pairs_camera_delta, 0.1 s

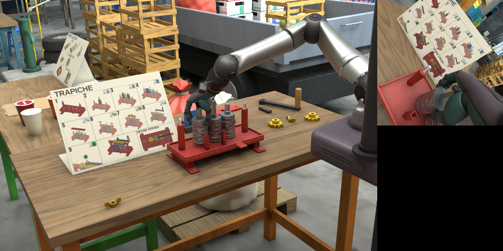R 38 -15 1556, 10 89 44, -82 -18 55, 46, tips 12 17 124, 24 77 125, 7 78 126, -10 43 56, -22 42 51. Base. Camera 707, -5 -93 -37

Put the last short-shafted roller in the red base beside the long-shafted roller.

position x=+0 y=+2 z=+1 rotation rx=+0.1 ry=+0.0 rz=+0.0 grip=-15 thumb thumb_x=+6 thumb_y=+40 thumb_z=-14 index index_x=-3 index_y=-22 index_z=-5 middle middle_x=-1 middle_y=-22 middle_z=-7 ring ring_x=+0 ring_y=-1 ring_z=+0 little little_x=+1 little_y=-1 little_z=+1
